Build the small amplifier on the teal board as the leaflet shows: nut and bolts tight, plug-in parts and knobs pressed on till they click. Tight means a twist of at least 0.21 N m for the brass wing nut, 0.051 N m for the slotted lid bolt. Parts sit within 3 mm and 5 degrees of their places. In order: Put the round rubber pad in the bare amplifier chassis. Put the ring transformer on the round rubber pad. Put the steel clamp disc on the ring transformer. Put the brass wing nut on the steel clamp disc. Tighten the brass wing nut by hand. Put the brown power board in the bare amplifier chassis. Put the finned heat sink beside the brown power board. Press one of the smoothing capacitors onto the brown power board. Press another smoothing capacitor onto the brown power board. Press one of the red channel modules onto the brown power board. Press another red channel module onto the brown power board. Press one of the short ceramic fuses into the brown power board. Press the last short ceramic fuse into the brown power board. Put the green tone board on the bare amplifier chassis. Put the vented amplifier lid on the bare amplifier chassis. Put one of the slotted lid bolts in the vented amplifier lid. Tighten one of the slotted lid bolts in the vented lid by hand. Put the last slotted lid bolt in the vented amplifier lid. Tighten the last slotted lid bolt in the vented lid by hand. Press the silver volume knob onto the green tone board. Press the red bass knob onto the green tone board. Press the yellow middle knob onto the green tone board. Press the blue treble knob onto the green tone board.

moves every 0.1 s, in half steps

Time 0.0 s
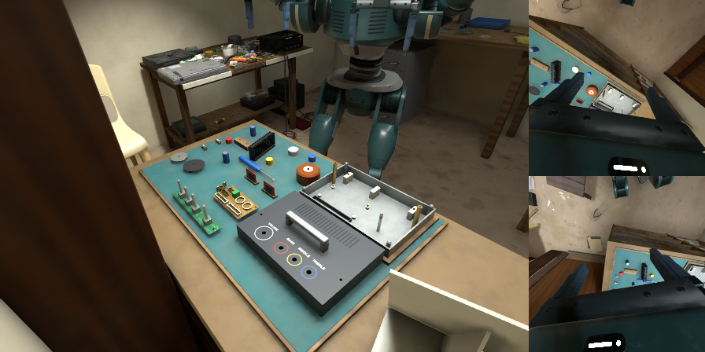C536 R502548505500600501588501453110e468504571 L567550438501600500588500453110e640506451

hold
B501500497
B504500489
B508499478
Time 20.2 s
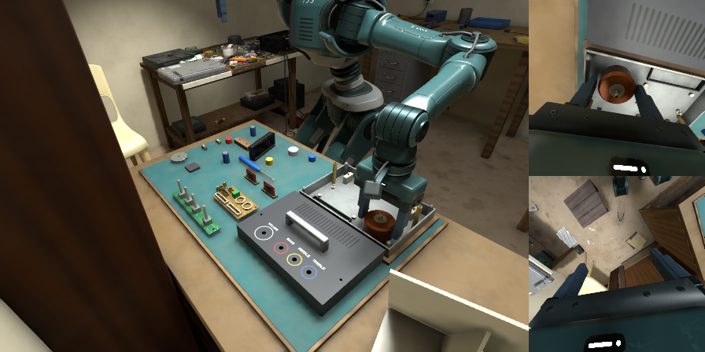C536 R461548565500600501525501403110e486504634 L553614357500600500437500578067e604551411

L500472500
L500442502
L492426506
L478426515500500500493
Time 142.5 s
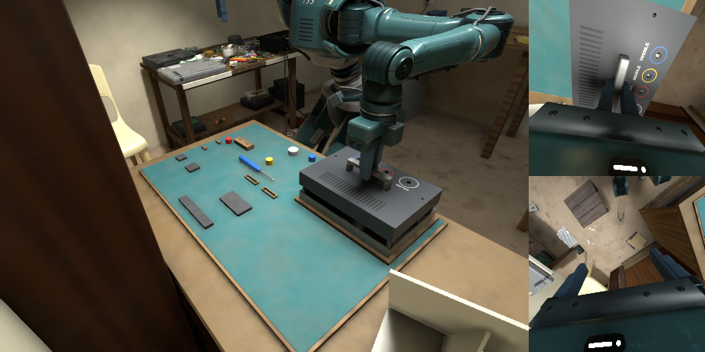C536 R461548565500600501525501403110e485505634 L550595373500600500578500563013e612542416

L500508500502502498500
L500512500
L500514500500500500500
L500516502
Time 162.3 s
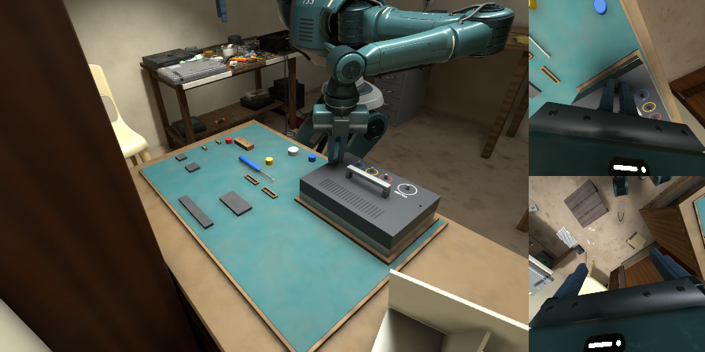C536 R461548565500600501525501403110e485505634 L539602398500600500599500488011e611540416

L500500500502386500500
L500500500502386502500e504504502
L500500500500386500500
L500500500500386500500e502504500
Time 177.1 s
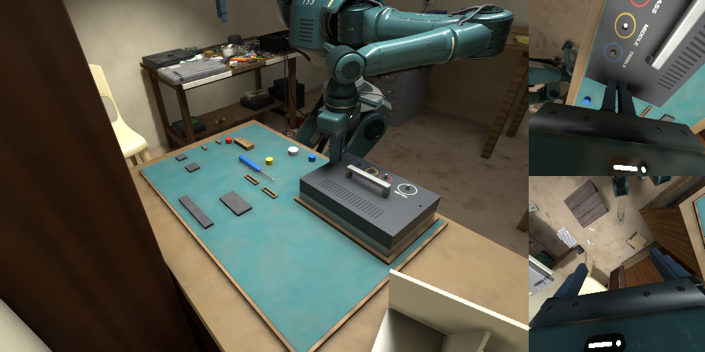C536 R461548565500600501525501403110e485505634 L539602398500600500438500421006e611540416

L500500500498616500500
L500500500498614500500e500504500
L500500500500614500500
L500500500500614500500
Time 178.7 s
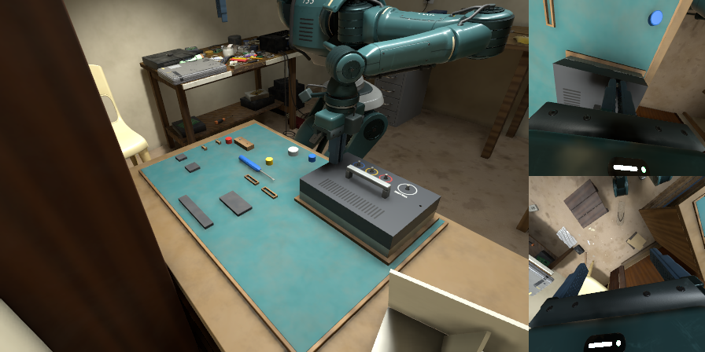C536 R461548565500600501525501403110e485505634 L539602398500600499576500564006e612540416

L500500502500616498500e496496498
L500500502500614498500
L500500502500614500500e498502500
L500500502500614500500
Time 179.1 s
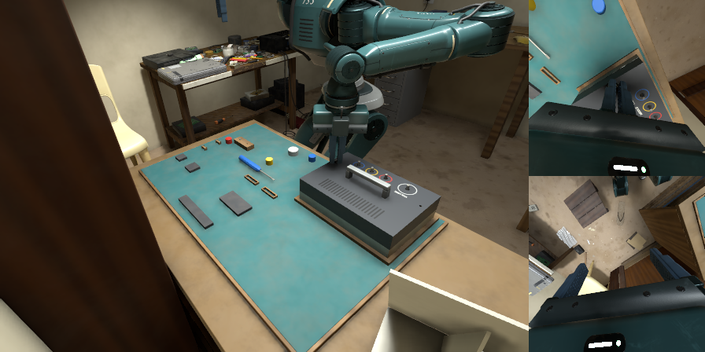C536 R461548565500600501525501403110e485505634 L539602398500600500597500477006e611540416

L500500502500616500500e500506500
L500500502500616498500
L500500502500608498500
L500500500500566500500
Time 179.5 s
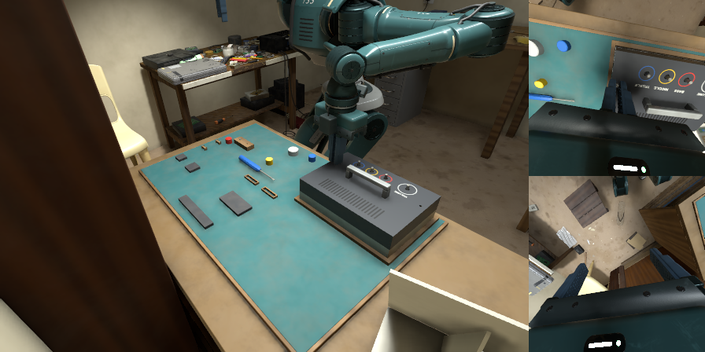C536 R461548565500600501525501403110e485505634 L539602398500600500549500413006e611539416

L500500500500526500500
hold
hold
hold
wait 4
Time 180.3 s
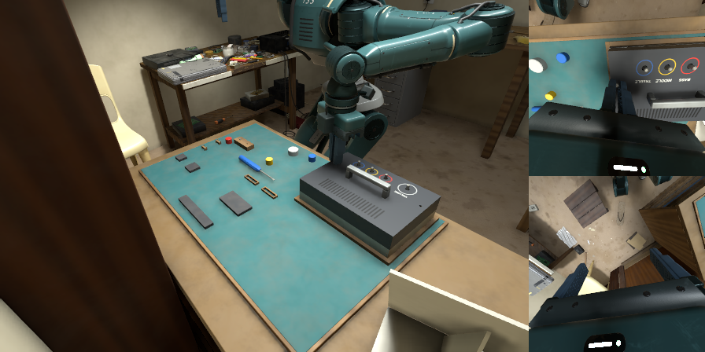C536 R461548565500600501525501403110e485505634 L539602398500600500539500408006e611539416

L500502500500456500510e502510500
L500502500500410500505
L500502500502390500500
L500500500502388502500e498502500
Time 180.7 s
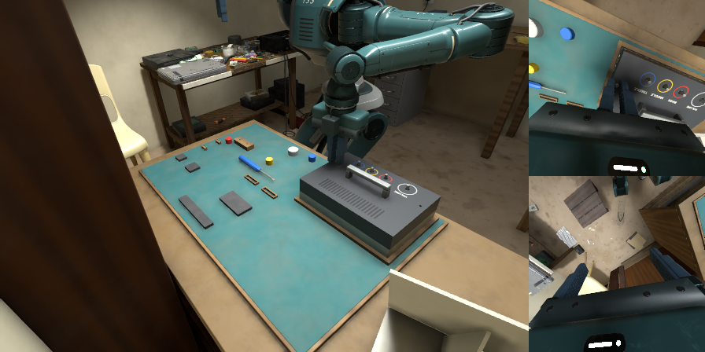C536 R461548565500600501525501403110e485505634 L539602398500600500579500439011e611540416

L500498500500390502500
L500500500500388500500
L500500500502390500500e502504500
L500500500502388500500
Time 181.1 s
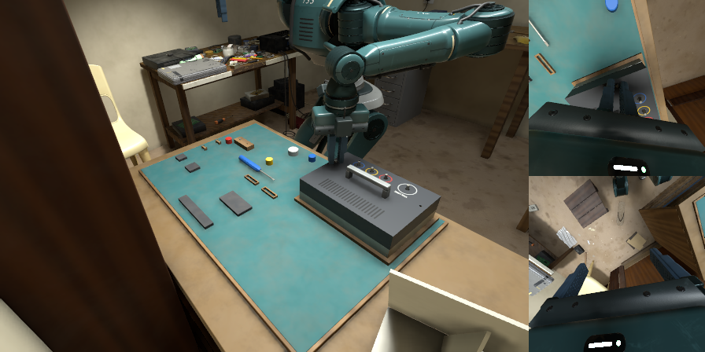C536 R461548565500600501525501403110e485505634 L539602398500600500599500515011e611540416

L502500500500388500500
L500500500500388500500e502502500
L500500500500388502500
L500500500500390502500
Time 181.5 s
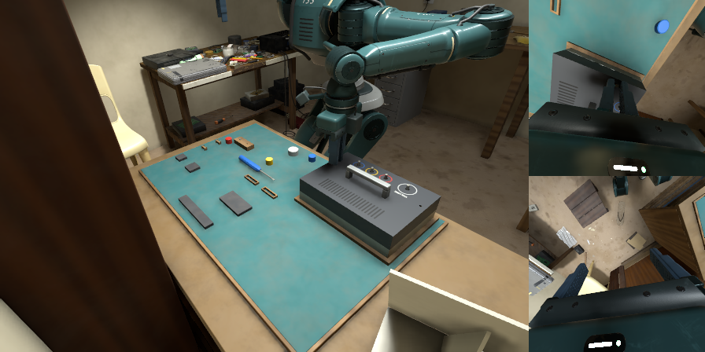C536 R461548565500600501525501403110e485505634 L539602398500600500557500582011e611540416

L500500500500390500500e502502500
L500500500502390500500
L500500500502390502500
L500500500500388502500e498502500
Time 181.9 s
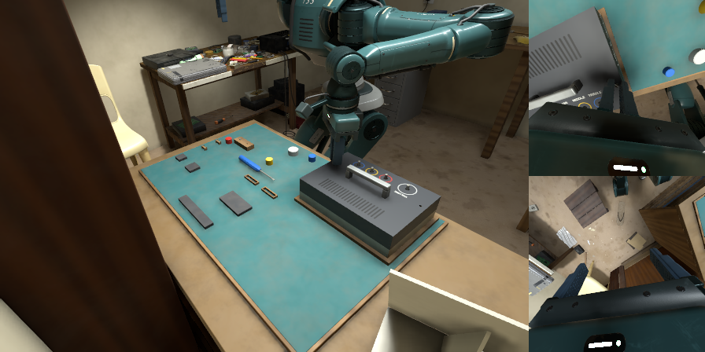C536 R461548565500600501525501403110e485505634 L539602398500600500490500600011e611540416

L500500502500390500500
L500500500502388500500
L500500500502388500500e502502500
L500500500500388500500
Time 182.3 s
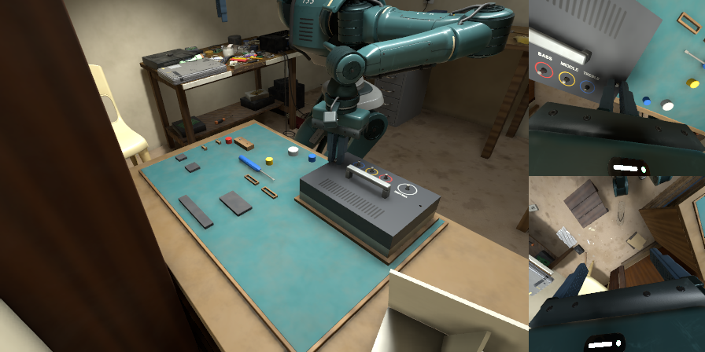C536 R461548565500600501525501403110e485505634 L539602398500600500415500553011e611540416

L500500500500390500500
L500500500500388500500e502504500
L500500500502390500500
L500500500502390500500
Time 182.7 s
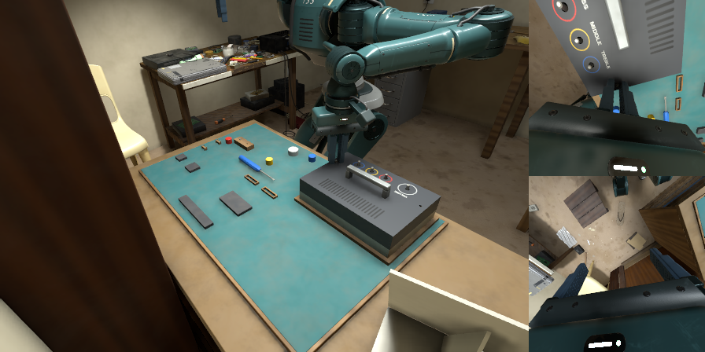C536 R461548565500600501525501403110e485505634 L539602398500600500403500476011e611541416

L498500500500390500500e498500498
L500500500500404500489
L500500500500478500500
L500500500500560500500e500498500
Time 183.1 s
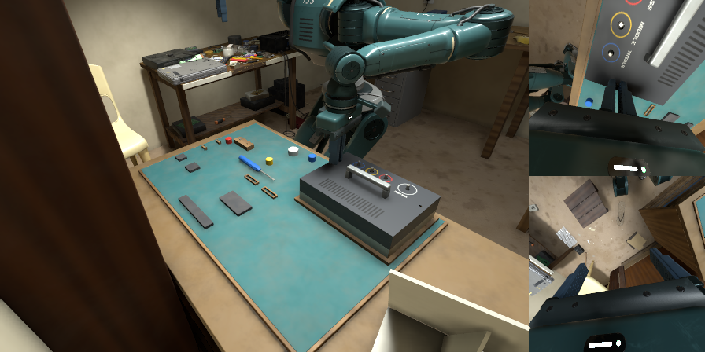C536 R461548565500600501525501403110e485505634 L539602398500600500430500429007e611540416

L500500500500602500500
L500500500500610500500e500502500
L500500500498612500500
L500500500498612500500e504502502
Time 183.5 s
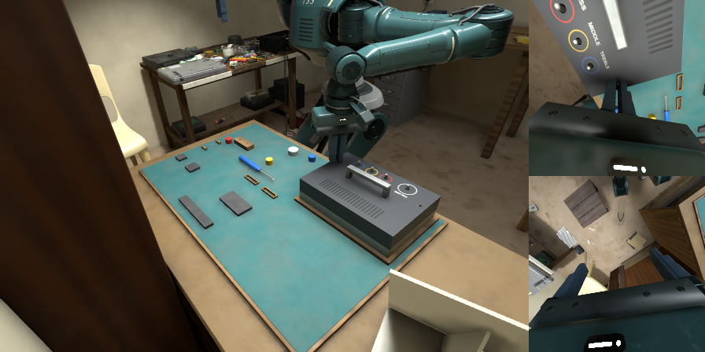C536 R461548565500600501525501403110e485505634 L539602398500600500400500498006e611540416

L500500500498610500500
L500500500500612500500e500502500
L500500500500610500500
L500500500498610500500e500504500
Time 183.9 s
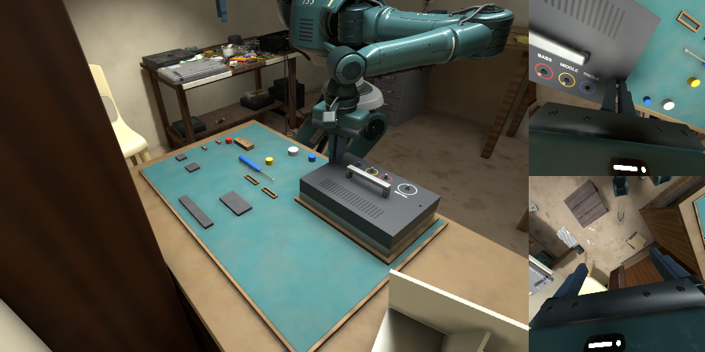C536 R461548565500600501525501403110e485505634 L539602398500600500429500570006e611540416

L500500500498612500500
L500500500498610498500
L500500500500610498500e498502498
L500500500500610500500
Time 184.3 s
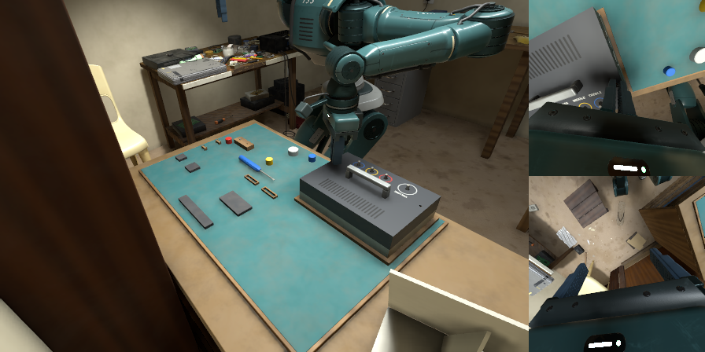C536 R460548565500600501525501403110e485505634 L539602398500600500502500600006e611540416

L500500500500612500500
L500500500500612500500e500500500
L500500500498612500500
L500500500498610500500
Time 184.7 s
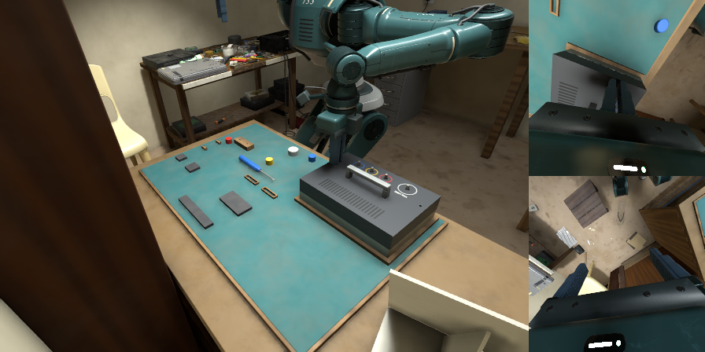C536 R461548565500600501525501403110e485505634 L539602398500600500574500568006e611540416

L500500500498612498500e498500498
L500500502500612498500
L500500502500612500500e498500500
L500500500500612500500
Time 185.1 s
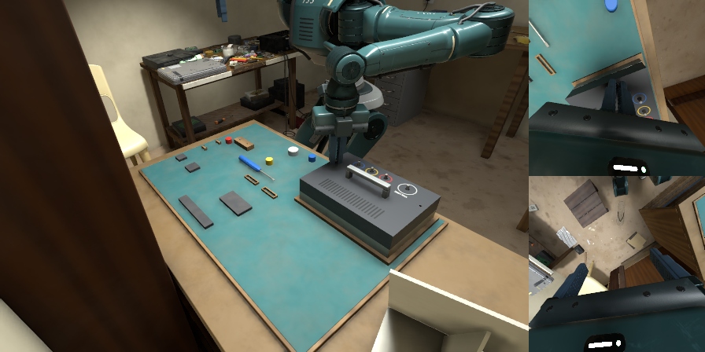C536 R461548565500600501525501403110e485505634 L539602398500600500600500494006e611540416

L500500500500610500500e500504500
L500500500498612498500
L500500500498612500500e500504500
L500500500500606500500
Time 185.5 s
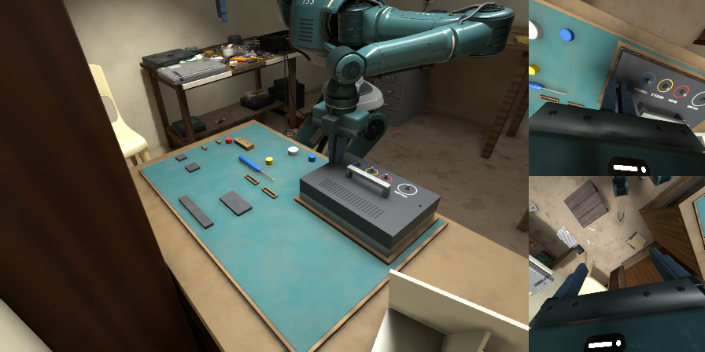C536 R461548565500600501525501403110e485505634 L539602398500600500564500423006e611540416

L500500500500566500500
hold
hold
hold
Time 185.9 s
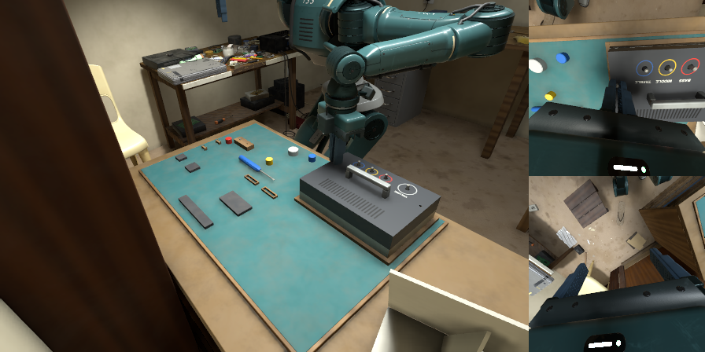C536 R461548565500600501525501403110e485505634 L539602398500600500539500408006e611540416

L500500500500500500510
L500500500500500500505
hold
hold
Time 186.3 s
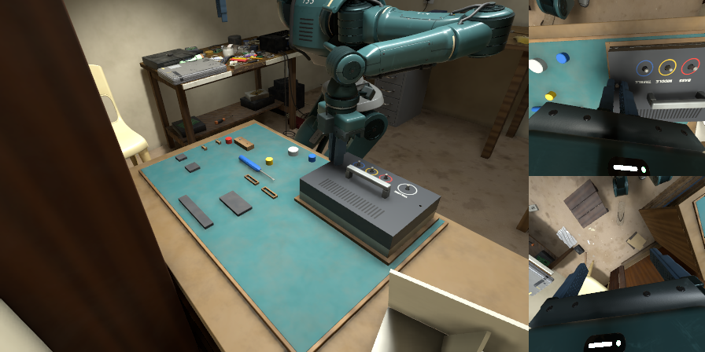C536 R461548565500600501525501403110e485505634 L539602398500600500539500408011e611540416

hold
hold
L498474502500490500500
L496452504500478500508
L484454515500472500500
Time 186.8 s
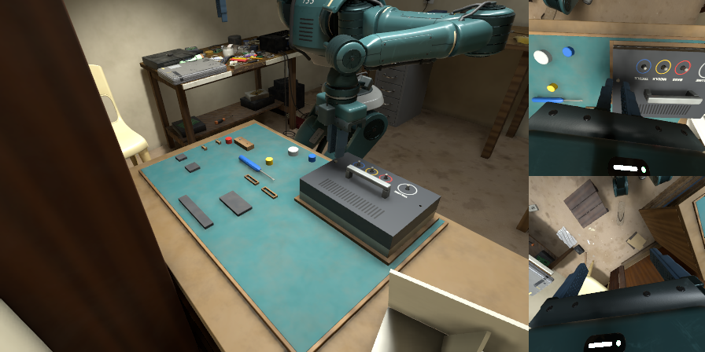C536 R461548565500600501525501403110e485505634 L538596398500600500548500412019e611540416

L471474525500470500500
L461490535502456500500e473510477
L457502539502440500500
L453506543500432500500
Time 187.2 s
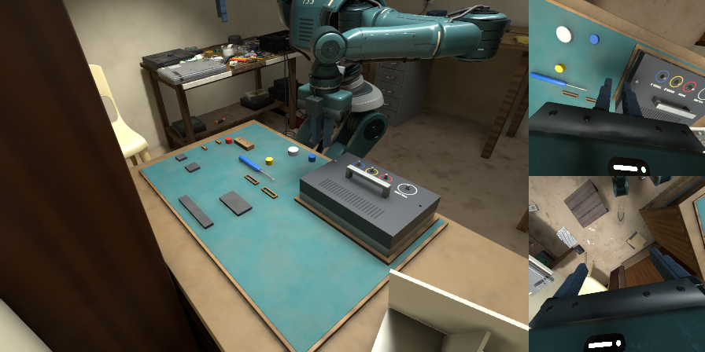C536 R461548565500600501525501403110e485505634 L531594405500600500572500430019e606541412

L453508543500432500500
L455508541502432500500
L455508543502430502500
L453508543500430502500
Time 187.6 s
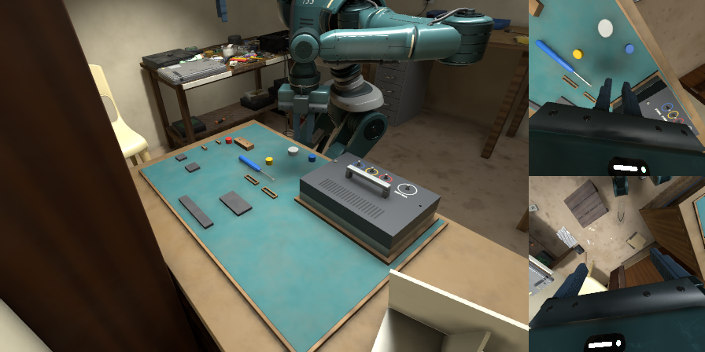C536 R461548565500600501525501403110e485505634 L521596414500600500596500473019e596540406

L453508543500430500500
L453508543502430500500
L455506541502432502500
L455508541502432502500
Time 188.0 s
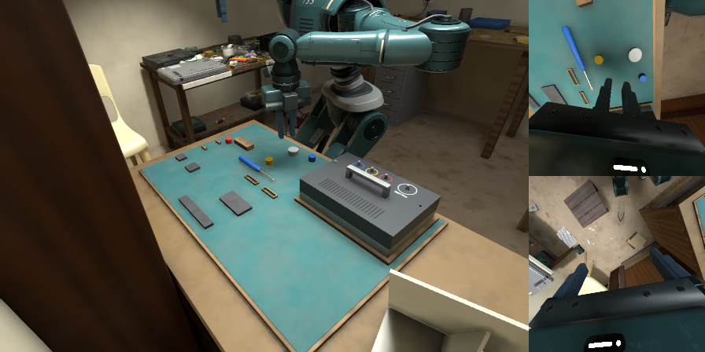C536 R461548565500600501525501403110e485505634 L510597424500600500596500529019e584542401

L453508543500430500500
L453508543500430500500
L455506543502430500500
L455508543502430502500
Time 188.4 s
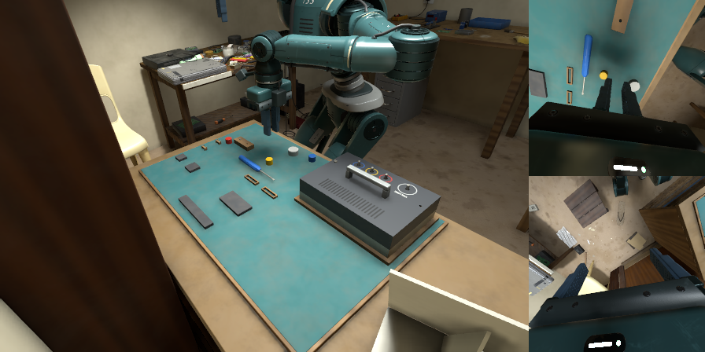C536 R460548565500600501525501403110e485505634 L502599432501600500574500567019e569544399

L453508541500430502500e430504496
L453508541500430500500
L453506541502430500500
L455508543502430500500
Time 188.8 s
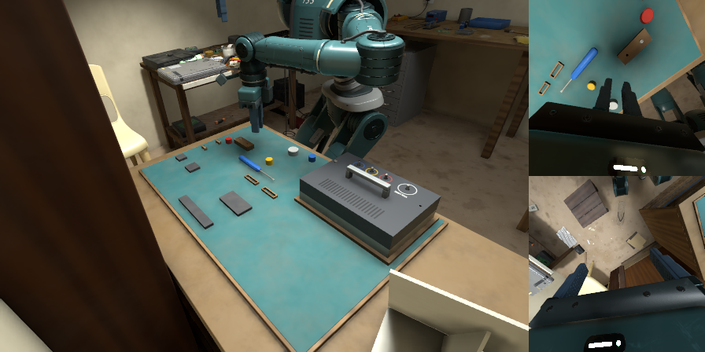C536 R461548565500600501525501403110e485505634 L491601442501600500526500596019e554546399

L453508543500430500500
L453508543500432500500
L455510541500434502500e440504514
L461518537500440502500
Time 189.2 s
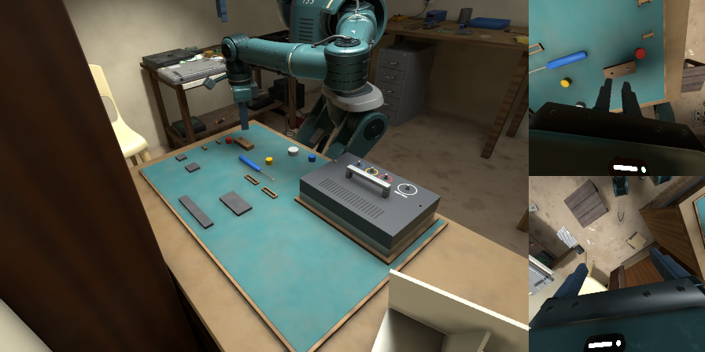C536 R461548565500600501525501403110e485505634 L481603450500600500478500598019e540548402

L467526531500448500500
L479538517502468500500
L492542508
L498530502
